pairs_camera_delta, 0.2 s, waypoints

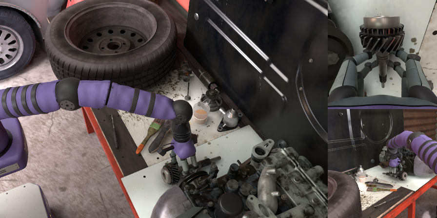R 73 212 1195, 9 81 59, -46 -49 74, 20, tips 19 -17 145, 18 19 146, -18 16 145, -18 -16 145. Camera 1779, 0 -68 -74

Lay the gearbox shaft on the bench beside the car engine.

position x=-2 y=+0 z=+0 rotation rx=-0.2 ry=-0.4 rz=+0.3 grip=-15 thumb thumb_x=-1 thumb_y=+17 thumb_z=-7 index index_x=+0 index_y=-26 index_z=-12 middle middle_x=+0 middle_y=-25 middle_z=-11 ring ring_x=+0 ring_y=+24 ring_z=-11
